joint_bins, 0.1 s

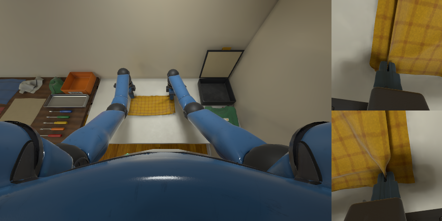R joints -17 41 45 2 -95 -73, 604 -47 30, -15 0 -99, 99 0 -15, 2. L joints 7 39 49 0 -97 -97, 616 281 27, -15 -1 -99, -99 0 15, 2. Torso joints 670. Base. Head 0 63. Camera 93 0 796, 46 0 -89, 0 -100 0

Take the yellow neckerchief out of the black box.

128 127 129 128 128 128 14 128 128 128 128 128 128 0 128 128 128 128 128 128
